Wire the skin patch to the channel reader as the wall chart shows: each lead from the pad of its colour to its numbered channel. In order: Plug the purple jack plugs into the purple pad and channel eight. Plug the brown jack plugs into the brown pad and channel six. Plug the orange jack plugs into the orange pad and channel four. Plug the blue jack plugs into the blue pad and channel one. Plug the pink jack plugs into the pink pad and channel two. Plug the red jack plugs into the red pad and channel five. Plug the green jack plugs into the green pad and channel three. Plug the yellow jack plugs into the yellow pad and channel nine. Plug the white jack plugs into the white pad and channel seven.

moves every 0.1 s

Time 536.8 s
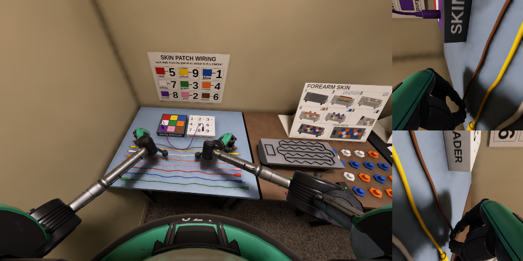C550 R549649345576565497508494600000t514537624i517558626m506544567r490540559l479540554e576591272 L421649354425565509492505400000t514463623i516442625m507455563r490457556l478458551e414595254 E500549

R494461511506504516500t501506498i500492497m500500497r500501498l500501498 L518459507503496484500t502497500i501504499m500500501l501500500
R493457514509506523500t501505499i500493498m500501498r499501499l500501499e518492502 L522455508504493477500t502496499i501505499r500500501l500500501
R492458516510508527500t501507498i501492497e516493501 L525457509505492472500t501495498m500501502r500501502
R491461518510509528500t501507498i501493498e511496499 L526460510506491469500t500494498i500506498
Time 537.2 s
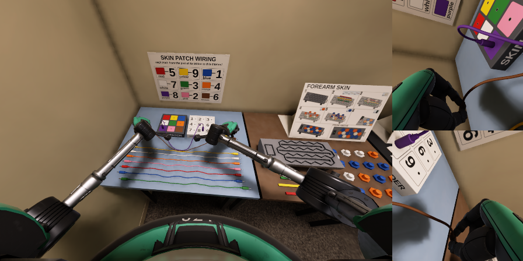C550 R545633351552585501519488597000t514536624i516558626m507545564r490542557l478541552e583588272 L430633357447585508504512401001t515464624i516441625m507455564r490457557l478458552e414595256 E500549

R489465519510509528500t501507498i501494498m500500501r500501501e507498498 L527464511507491468500t500496499i500504499
R489469520511508529500l501500501 L528469511507491468500m500500501l501501501
R489472521511508529500r500500501 L529473510506491468500
R488476521511509529500i501493498 L530477509506491468500t501495498i501506498m500500501
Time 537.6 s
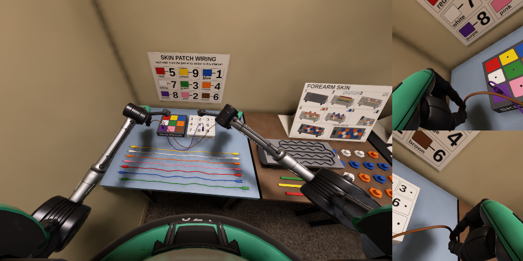C550 R539620359513599510537485592000t514536624i516558625m507545565r490542558l479541553e585588271 L444620362490599513523515404000t514464624i516441625m507456565r490458558l478459553e420597257 E500549

R487479521511509529500 L530481509507491468500
R487484521512509530500t501509498i501492498r500500499 L530486509507491468500
R487488522512508530500t501507498i501493498 L531489509506491468500
R486496523512508529500t501508497i501492497l500500499e492509491 L535496509506491469500e518507493
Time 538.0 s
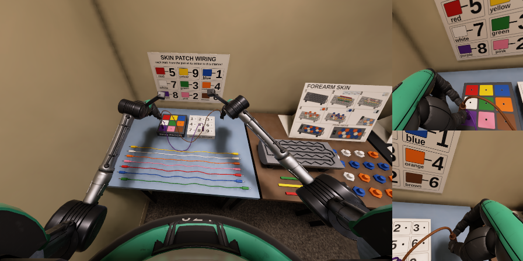C550 R532613369473593527554492584000t514536625i516558626m507545565r490542558l479541553e582591268 L458613366533591523541508409000t514464624i516442625m507456565r490458558l479459553e430601256 E500549

R485506523511508528500t502509497i502490497m500500499r500501499 L537505509506491471500e505503493
R485526520508506520500t502511496i502489496m500500498r500501498l500501499 L536524508504494480500t500493499e502502495
R487542516504504511500t502512496i502488496l500501499 L531540507502498491500t500492498i501507498e503501498
R491546509502502504500t502514496i502487496 L519545504t500491498i501508498m500499499r500499499l500499499e500500499
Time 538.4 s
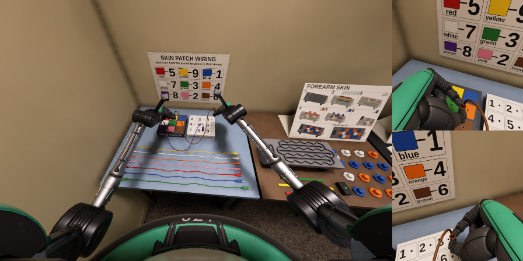C550 R525621378450577539562500578000t514536624i516558625m507545563r490543557l478542552e576595266 L474621370556577532550499414000t514464624i516442625m507456565r490458558l479459553e432602255 E500549

R496541503 L507540502t501490497i501509497m500499498e499500498
R499531499 L501531500t502489496i502511496r500499498l500499498e500501497
R500520498i502487495 L500521499t503490497i502510497e502502497
R500509499t501511496i501489496 L500510499t503494498i501506498e501501498
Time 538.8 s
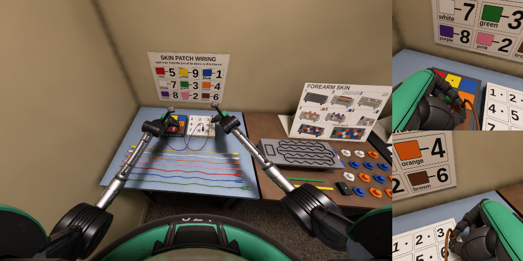C550 R524634379450577540563500578000t514537624i516558626m507545563r490543556l478542551e573597264 L476634371556576532550500413000t513463624i516442625m507455564r490457556l478458551e432602254 E500549

R500504500t501507498i501493498 Lt502495499i500505499m500500501r500500501l501500501e500500499
Rt501506498i501494498m500500501r500500501 L500500500r500501502l501501502
Ri501494498m500500502l501499501 Lm500501502
Rt501506498r500499502 Li501506498
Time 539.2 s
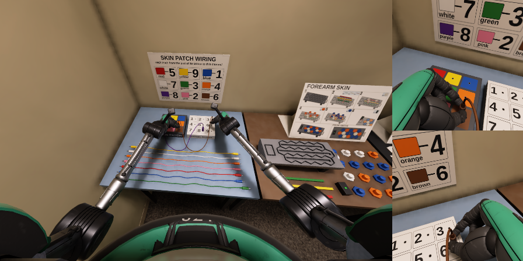C550 R524635379450577540563500578000t514536624i516558626m507545564r490543557l478542552e573597264 L476635371556577532550500413000t514464624i516442626m507455565r490458558l479459553e432602254 E500549

Rl501499501
Rt501508497i501492497l500500501 Lt502492498i502508497
R500501500497500501500t501510497i501490497m500500499r500501499l500501500 L499501501500499500500t502490497i502510497m500499499r500500499l500500499
R500502501495500501500r500501498l500501499 L499503501499498500500m500499498r499499498l500499499
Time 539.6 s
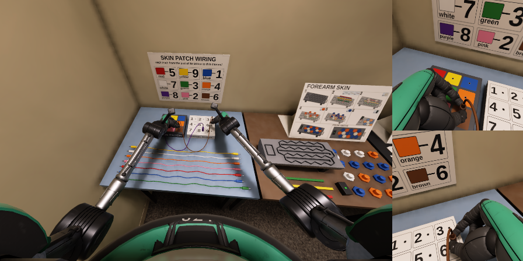C550 R524636379450577539563501578000t514536624i516558626m507545565r490542558l478541553e572597265 L476635371556577532550500414000t514464624i517442625m507456565r490458558l479459553e433602254 E500549

R500503501m500500498 L499504501t502490497
R500505501l500500499 L499505501m500500498l500499499
R500505500t502510497 L500505500
R500503500 L500504499
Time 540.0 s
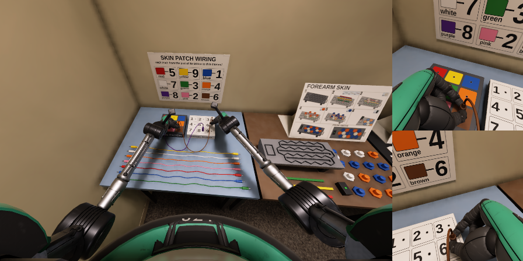C550 R524637379449578537563504578000t514536624i516558626m507545563r490543557l478542551e572596266 L475637371555577532551499414000t514464624i517443626m507455563r489457556l478458551e434602254 E500549

R500503499 L500504499
R500504499 L500504500
R501504500 L500504500
R501505500499500500500t501511496i502489496 L500505500t501487496i501512496
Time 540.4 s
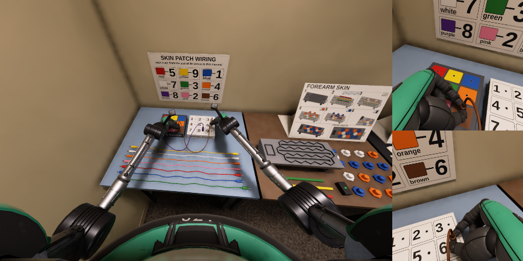C550 R524638380449578537563504578000t514536624i516558626m507545563r490543557l478542551e572597266 L475638371555577532551499414000t515464624i517443626m507455563r489457556l478458551e434602254 E500549

R500505500t501513495i502487495 L500506500t502485495i502514495
R500506500t502516494i503485494 L500506500t502483494i503516494
Rt502518494i503484494 Lt502481493i503518492
Rt502520493i503482493 Lt502479492i502520491
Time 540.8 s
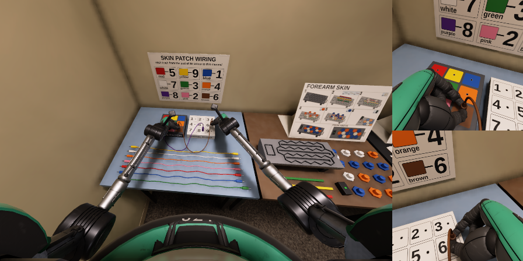C550 R524640380449578537563504578000t514537624i517557625m507545563r490543557l478542551e571597266 L475639371555577533551499414000t515463624i517443626m507455563r489457556l478458551e434602254 E500549

Rt502522492i503480492r500501499 L500503500t502478492i502521491
Rt502521492i503479491
hold
hold
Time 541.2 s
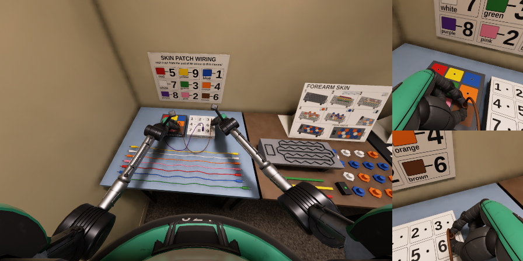C550 R524640379449578536563504578000t514538624i522557626m507545563r490543556l478542551e571597266 L475640371555577532552499414000t515461624i522443626m507455563r489457556l478458551e434602254 E500549

hold
Rt504519492
hold
Rt505520492i498478490 Lt502479491i497523489
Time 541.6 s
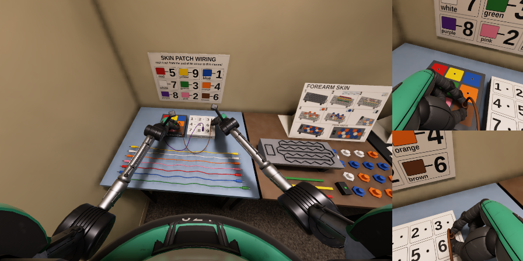C550 R524640379449578536563505578000t514538624i522557626m507545563r490543556l478542551e571597266 L475640371555577532552499414000t515461624i523443626m507455563r489457556l478458551e434602254 E500549

R501503502i498477489 L500503501t502478491
R501505502t505521492i499477489 L499505501
R501508501 L499508501
R501510500 L499511501
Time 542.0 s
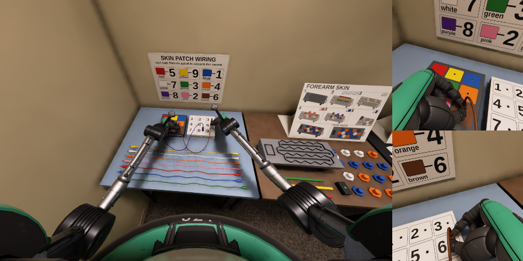C550 R524640380449578537563504578000t515538624i518557626m507545563r490543556l478542551e571597266 L475640371555577533551499414000t514461624i519442626m507455563r489457556l478458551e434602254 E500549

R501511500t505522491i502478490 L499512500
R500512500 L499512500
L500510501
R500509500
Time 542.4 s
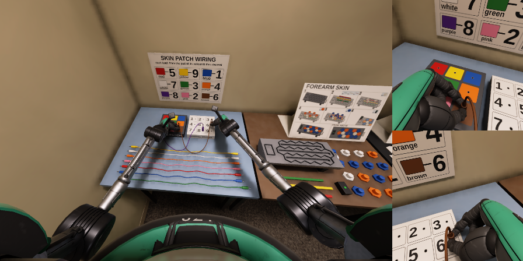C550 R525642380449578537563504578000t517537624i518557625m507545563r490543556l478542551e571597266 L475641372556576533551500414000t515461624i519442626m507455563r489457556l478458551e434602254 E500549

hold
hold
R499504501t501519493i501482492 L500506501
R499501501t500508497i500492497 L500503501t502483493i501520491m500500502r500500501l501501501
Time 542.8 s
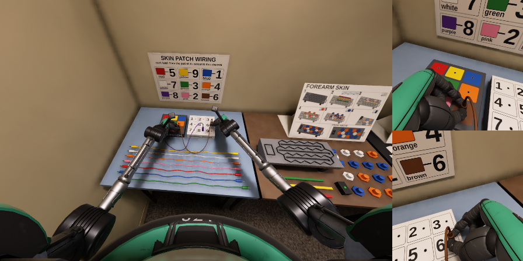C550 R525642380449578537563504578000t517537624i517557625m507545563r490543556l478542551e571597266 L475641372556576533551500414000t515461624i519442626m507455563r489457556l478458551e434602255 E500549

R499499501t500499500i501500500 L500501501t501496498i499509496m500501506r500500502l501502503
R500498500t501499500i502501500 L499499501t500506500i495498499m500503508r501503506l500501505
R501497499t501499500i501502500 L499497500t499507500i493494499m499501508r500502507l501502507
R503495498t500498500i500502500 L497496498t499507500i496493500m499500506r500501506l500501505
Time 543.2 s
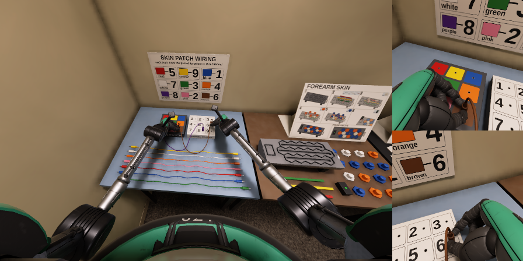C550 R525641379449578536563505578002t517535624i518559626m507545563r490543556l478542551e571597265 L475641371555577532552499414002t515466624i517441625m507458571r490460562l478460556e434602253 E500549

R505489496t500496500i500503500 L494490496i498495501r500500505
R507482493m500500501r500499501l500500501 L490482494501501501500t500501500i499499500l500500501
R510473486501498496500t499498500i499502500m500499505r500498503e520499491 L483472489503502504500r500500503
R513468478502496490500i498501500m500498507r500496504l501498505e526497489 L476468483506503509500i500501500r500500501
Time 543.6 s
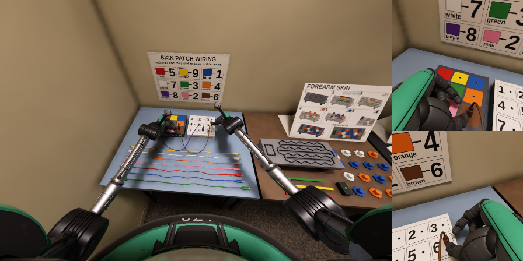C550 R528634375451579537562503578007t517531624i518562626m507544565r490542557l478542552e576597262 L470634368554578533551502414008t515470624i515437625m506457574r490460567l478461559e429602250 E500549

R513470472502495481500t498499500m500499507r500498506l501499503 L471471478510504517500r500500499
R513477468501494474500m499500506l500499502 L469478476513504525500
R512484466499493470500i499500500m499501504r500500503l501498503 L468487474511503530500e476495472
R511491465497494469500m500500502r500500502 L468492474507502532500
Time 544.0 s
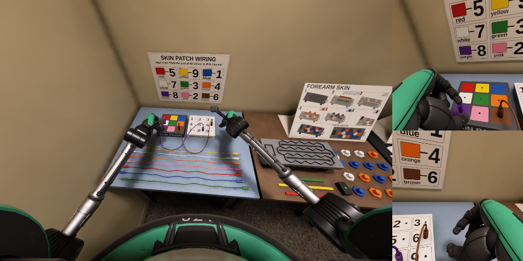C550 R535624363476591535553482583008t515531624i516563626m506543573r490540563l478539556e586595258 L456624359529585544541530414008t515470624i515437626m506457574r490460566l478461559e419601239 E500549

R510497465495495469500m500500501r500500502 L468498475502501532500
R510502466492496469500r500500502l500500501 L468502476498500533500
R509505467490496470500e504496505 L470506477494499533500
R508508468488496470500l500501501 L471509479491499532500
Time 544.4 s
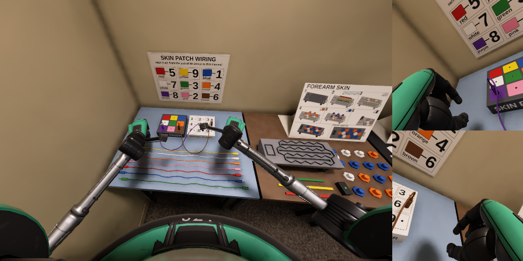C550 R540624348516595526536470588008t515531624i515563626m506543574r490540565l479538558e589594257 L442624348487590542522544413008t515470624i515437626m506457574r490460566l478461559e411598232 E500549

R508511470487496471500 L473512481487499532500
R506513471485496472500l500501501 L475513483485500531500
R506516473484496472500l500500501 L477515484482501530500
R505519475483495473500 L479517485481502528500e493495512
